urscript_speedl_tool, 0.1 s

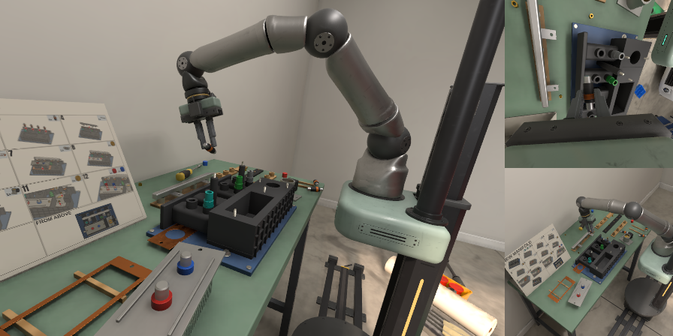R -111 130 705, 32 93 -18, 92 -35 -19, 19. Base. Camera 311, 3 26 97, 99 -12 0

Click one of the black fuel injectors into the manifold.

speedl(in_tool([-0.191, 0.127, -0.121, -0.02, -1.38, -0.70]), a=5)
rq_move(255)
set_base([0.000, 0.000, 0.00])
